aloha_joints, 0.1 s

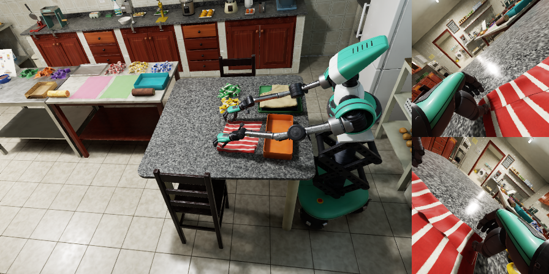R joints 63 12 -42 46 23 -34 21, 777 -142 812, 33 5 -94, 94 12 33, 30, tips 15 25 124, 21 69 125, 4 69 125, -12 70 121, -28 71 109. L joints 74 5 -48 24 36 -25 11, 805 129 821, 34 -6 -94, -93 14 -34, 29, tips 15 -25 124, 21 -69 125, 4 -69 126, -13 -70 122, -27 -72 109. Torso joints 225. Base. Camera 491 1399 2109, 22 -70 -68, -97 -19 -13
[1.283, 0.084, -0.836, 0.427, 0.624, -0.438, 0.191, 0.31, 0.015, -0.025, 0.124, 0.021, -0.069, 0.125, 0.004, -0.069, 0.126, -0.013, -0.070, 0.122, -0.027, -0.072, 0.109, 1.103, 0.217, -0.737, 0.796, 0.404, -0.596, 0.358, 0.31, 0.015, 0.025, 0.124, 0.021, 0.069, 0.125, 0.004, 0.069, 0.125, -0.012, 0.070, 0.121, -0.028, 0.071, 0.109, 0.225, 0.000, 0.000, 0.000]

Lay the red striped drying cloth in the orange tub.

[1.264, 0.152, -0.837, 0.595, 0.573, -0.544, 0.269, 0.31, 0.015, -0.025, 0.124, 0.021, -0.069, 0.125, 0.004, -0.069, 0.125, -0.013, -0.070, 0.122, -0.027, -0.072, 0.109, 1.118, 0.247, -0.738, 0.871, 0.432, -0.676, 0.353, 0.31, 0.015, 0.024, 0.125, 0.021, 0.069, 0.125, 0.004, 0.069, 0.125, -0.012, 0.070, 0.121, -0.028, 0.072, 0.109, 0.224, 0.000, 0.000, 0.000]
